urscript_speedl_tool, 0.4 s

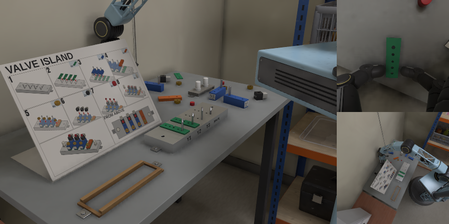R -217 456 1212, 0 100 0, -18 0 -98, 31, tips 0 -28 158, 30 124 157, 0 26 161, -30 124 157. Base. Camera 460, 0 39 92, 100 1 0

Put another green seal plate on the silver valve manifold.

speedl(in_tool([-0.001, 0.000, -0.001, 0.00, 0.00, 0.00]), a=5)
rq_move(211)
set_thumb([0.000, 0.005, -0.001])
set_index([0.000, 0.000, 0.000])
set_middle([0.000, -0.004, -0.001])
set_ring([0.000, 0.003, 0.000])
set_base([0.000, 0.000, 0.000])
